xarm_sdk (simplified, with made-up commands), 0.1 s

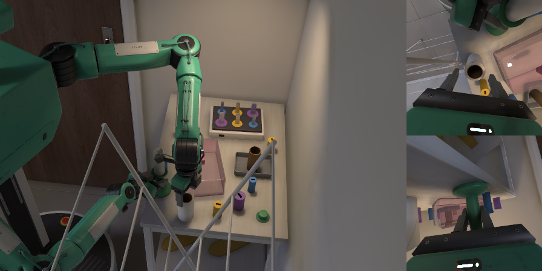R 417 287 54, 12 87 -48, -99 14 0, 29. L 556 235 121, 0 0 -100, -2 100 0, 72. Base. Camera 1033 -545 1334, -33 61 -72, 86 51 3
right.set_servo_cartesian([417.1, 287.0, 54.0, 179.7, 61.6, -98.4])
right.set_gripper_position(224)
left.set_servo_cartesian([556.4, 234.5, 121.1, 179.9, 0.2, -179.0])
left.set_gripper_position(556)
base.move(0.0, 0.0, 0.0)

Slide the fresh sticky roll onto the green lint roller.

right.set_servo_cartesian([417.3, 287.0, 54.2, 179.6, 61.6, -98.5])
right.set_gripper_position(7)
left.set_servo_cartesian([556.1, 235.1, 115.1, 179.9, 0.2, -179.0])
base.move(0.1, -0.1, 0.0)
